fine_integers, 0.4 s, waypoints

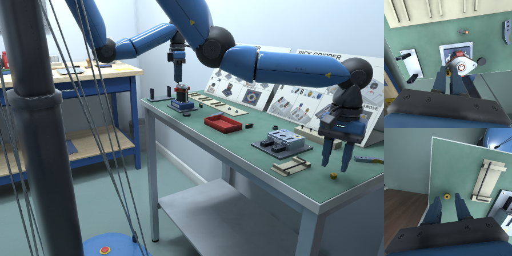R 382 -657 44, 0 0 -100, -17 98 0, 34. L 492 99 130, 0 0 -100, -47 -89 0, 15. Base. Camera -318 -892 380, 63 69 -36, 74 -67 1
38250,-65718,4409,-2743,31290,-33,3384,49166,9936,12989,-30497,7528,-9,1495,0,0,0

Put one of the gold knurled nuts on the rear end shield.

38355,-65740,4385,-2748,31284,-40,3383,49199,9922,13256,-30502,7535,48,885,-15,-15,-3
